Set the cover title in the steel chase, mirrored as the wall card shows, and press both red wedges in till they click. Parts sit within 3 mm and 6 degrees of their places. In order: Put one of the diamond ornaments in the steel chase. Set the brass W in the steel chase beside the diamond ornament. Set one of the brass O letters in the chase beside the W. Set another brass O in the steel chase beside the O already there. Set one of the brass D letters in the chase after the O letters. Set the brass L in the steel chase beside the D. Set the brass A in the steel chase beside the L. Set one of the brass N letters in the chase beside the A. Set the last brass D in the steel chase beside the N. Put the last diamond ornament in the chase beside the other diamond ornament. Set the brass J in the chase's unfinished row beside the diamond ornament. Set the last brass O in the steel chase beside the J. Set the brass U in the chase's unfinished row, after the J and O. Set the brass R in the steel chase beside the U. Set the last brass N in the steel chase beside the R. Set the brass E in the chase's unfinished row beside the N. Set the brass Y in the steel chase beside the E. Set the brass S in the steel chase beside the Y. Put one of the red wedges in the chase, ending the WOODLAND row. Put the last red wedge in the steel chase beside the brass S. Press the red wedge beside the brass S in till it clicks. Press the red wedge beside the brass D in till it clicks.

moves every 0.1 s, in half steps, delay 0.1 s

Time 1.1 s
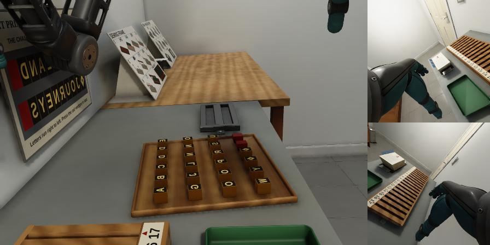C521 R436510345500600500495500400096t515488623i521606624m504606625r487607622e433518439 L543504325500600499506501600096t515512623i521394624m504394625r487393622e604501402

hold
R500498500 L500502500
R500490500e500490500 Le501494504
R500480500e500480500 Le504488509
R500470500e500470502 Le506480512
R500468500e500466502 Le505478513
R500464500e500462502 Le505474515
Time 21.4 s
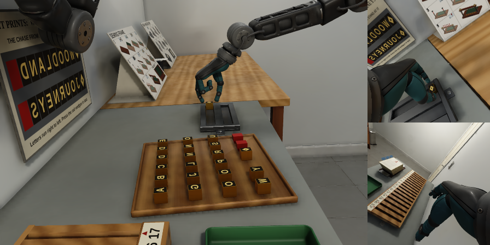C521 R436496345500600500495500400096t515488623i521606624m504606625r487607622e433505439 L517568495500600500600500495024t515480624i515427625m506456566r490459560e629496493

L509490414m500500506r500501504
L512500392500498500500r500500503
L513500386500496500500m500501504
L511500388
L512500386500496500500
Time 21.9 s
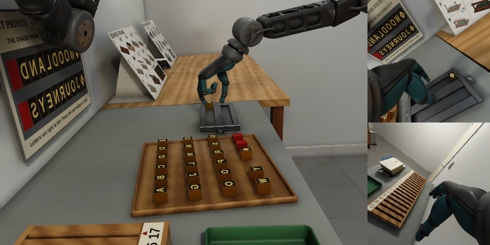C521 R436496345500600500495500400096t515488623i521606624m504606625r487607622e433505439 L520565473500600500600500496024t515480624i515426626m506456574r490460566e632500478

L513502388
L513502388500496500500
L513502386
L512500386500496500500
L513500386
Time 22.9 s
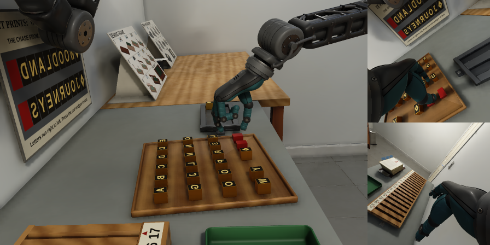C521 R436496345500600500495500400096t515488623i521606624m504606625r487607622e433505439 L526566417500600500600500502024t515480624i515426626m506457574r490460566e632500445

L513502388
L513502388500496500500
L513500388
L513500390
L512504400498498500500
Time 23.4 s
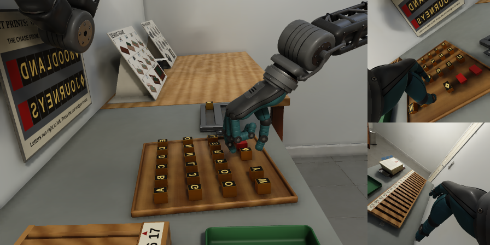C521 R436496345500600500495500400096t515488623i521606624m504606625r487607622e433505439 L529566389500600501600500504024t515480624i515426626m506457574r490460566e627498431

L509506414
L507508440
L504504462
L502504484
hold
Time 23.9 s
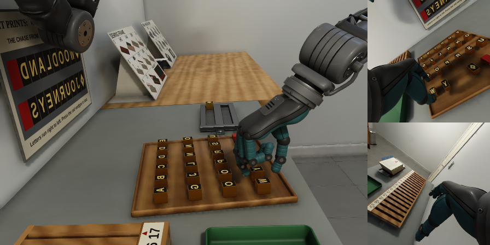C521 R436496345500600500495500400096t515488623i521606624m504606625r487607622e433505439 L531567372500600500600500504024t515480624i515426626m506457574r490460566e623498425

hold
hold
hold
L503514503t500495500i500506500
L505526503
L503532505i500506500
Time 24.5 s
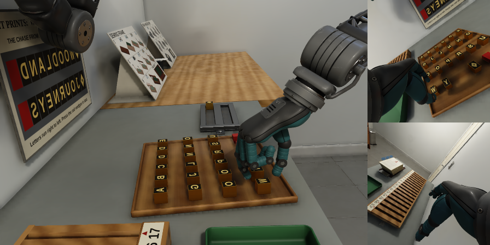C521 R436496345500600500495500400096t515488623i521606624m504606625r487607622e433505439 L532570372501600500600499504018t515477624i515430626m506457574r490460566e622498425

L500524500t500496500i500506499
L500514500i500506500
Lt500496500i500506500
Lt500496500i500505500
Lt499500500i500502499
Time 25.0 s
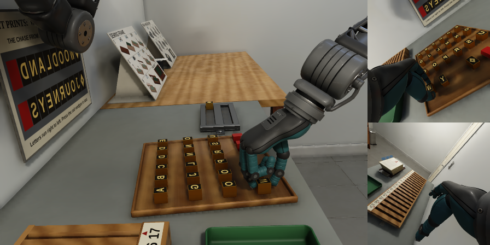C521 R436496345500600500495500400096t515488623i521606624m504606625r487607622e433505439 L532573372500600500600500504011t515473624i515437626m506457574r490460566e621499425

Lt500492498i501509497m500500499r500500499
Lt501483495i503517494m500500497r500500497
Lt503477492i504522491
L500498500m500500497r500500497
L500486500t502478493i503522492m500500497r500500497
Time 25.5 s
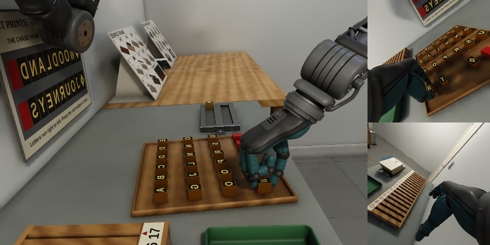C521 R436496345500600500495500400096t515488623i521606624m504606625r487607622e433505439 L532573372501600500600499504009t515471624i516439625m506457572r490460563e621499425

L500472502t502478493m500500497
L498460516m500500497r500500497
L496456538
L490468573m500500497r500499497
L485486601502502500500
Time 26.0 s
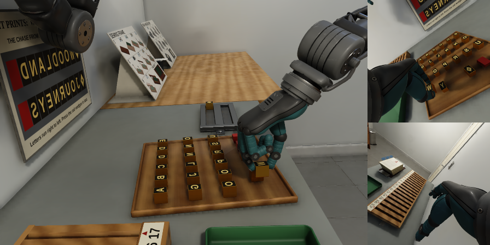C521 R436496345500600500495500400096t515488623i521606624m504606625r487607622e433505439 L531565379501600500600499505009t515472624i515439625m506456568r490460559e626498428

L483500619
L485500620500504500500m500500497r500499499
L486500618
L484500617500504500500
L483500619502504500500m500499498r500499499
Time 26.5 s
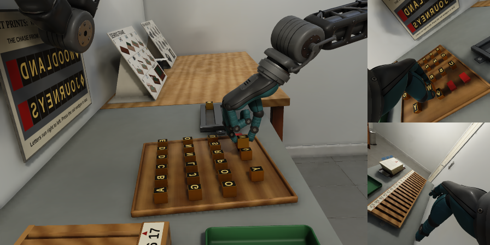C521 R436496345500600500495500400096t515488623i521606624m504606625r487607622e433505439 L527565409500600500600500502009t515472624i515439625m506456564r490458557e632499442

L485500620500504500500
L485500620500504500500
L483500619500504500500
L484500617502504500500
L484500617500504500500
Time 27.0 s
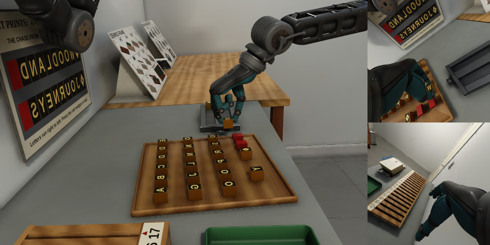C521 R436496345500600500495500400096t515488623i521606624m504606625r487607622e433505439 L523565439500600500600500499010t515472624i515439625m506455562r490457556e633501457

L485500620500504500500
L485498620
L486498618500504500500
L486498618500504500500
L483500619500504500500
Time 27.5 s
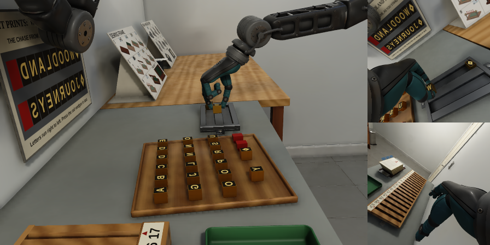C521 R436496345500600500495500400096t515488623i521606624m504606625r487607622e433505439 L519564468500600500600500496010t515472624i515439625m506455562r490457556e631500475

L484500615
L488506600
L491514576
L495522542
L498522516
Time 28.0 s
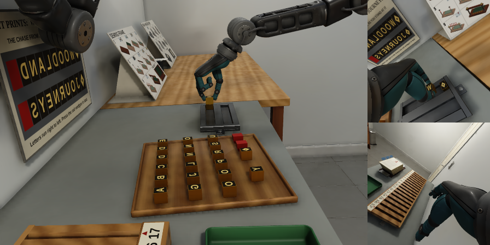C521 R436496345500600500495500400096t515488623i521606624m504606625r487607622e433505439 L516567490500600500600500495010t515472624i515439625m506455562r490457556e628498488

L500516502
hold
L500500500
hold
hold
L500502502
